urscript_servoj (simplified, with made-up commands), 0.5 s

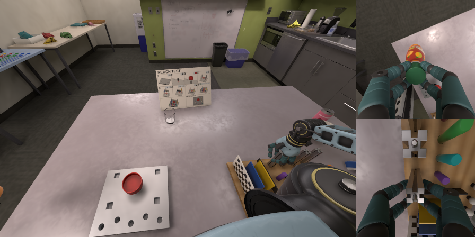R joints 78 122 -108 104 -91 60 2, 195 -593 852, 0 0 -100, -94 34 0, 19, tips 19 -18 130, 19 17 131, -19 11 129, -19 -12 129. L joints 113 64 -93 70 -87 110 -36, 491 470 1146, 0 0 -100, 74 -67 0, 16, tips 19 16 130, 19 -16 130, -19 -13 130, -19 12 130. Torso joints 717. Base. Camera 126 -35 1420, 64 -31 -70, -43 -90 0
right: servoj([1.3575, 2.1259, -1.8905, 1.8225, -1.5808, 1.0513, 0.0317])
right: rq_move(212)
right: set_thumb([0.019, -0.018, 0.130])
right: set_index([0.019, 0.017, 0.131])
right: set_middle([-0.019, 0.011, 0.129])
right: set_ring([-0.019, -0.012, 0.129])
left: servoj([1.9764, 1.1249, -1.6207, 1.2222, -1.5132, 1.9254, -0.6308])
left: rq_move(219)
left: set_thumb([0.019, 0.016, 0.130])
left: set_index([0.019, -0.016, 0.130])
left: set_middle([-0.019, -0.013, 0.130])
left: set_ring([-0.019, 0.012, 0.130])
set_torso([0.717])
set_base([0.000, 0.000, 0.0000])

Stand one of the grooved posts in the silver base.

right: servoj([1.3415, 2.1800, -1.7744, 1.8813, -1.5594, 1.1520, 0.0188])
right: rq_move(248)
right: set_thumb([0.019, -0.008, 0.127])
right: set_index([0.019, 0.002, 0.125])
right: set_middle([-0.019, 0.002, 0.126])
right: set_ring([-0.019, -0.003, 0.126])
left: servoj([1.9796, 1.1251, -1.6194, 1.2231, -1.5135, 1.9289, -0.6302])
left: rq_move(254)
left: set_thumb([0.017, -0.009, 0.117])
left: set_index([0.024, 0.020, 0.105])
left: set_middle([-0.013, 0.015, 0.113])
left: set_ring([-0.013, -0.017, 0.112])
set_base([0.000, 0.000, -0.0001])
